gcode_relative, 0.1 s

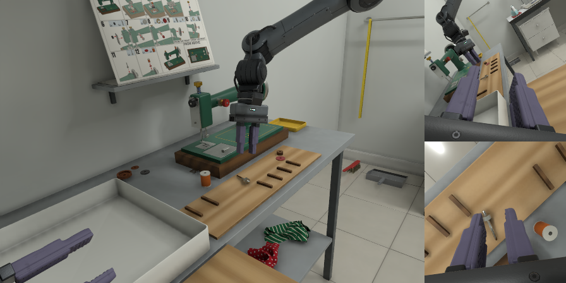R 345 -191 122, -11 31 -94, 51 83 21, 25. L 153 328 225, 1 -100 0, -72 -1 -69, 38. Base. Camera -124 409 449, 66 -66 -36, -73 -68 -7

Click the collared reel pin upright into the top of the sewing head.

T1 G91 G1 X7.4 Y-3.1 Z-4.3 A-2.8 B-1.0 C2.0 S25.2
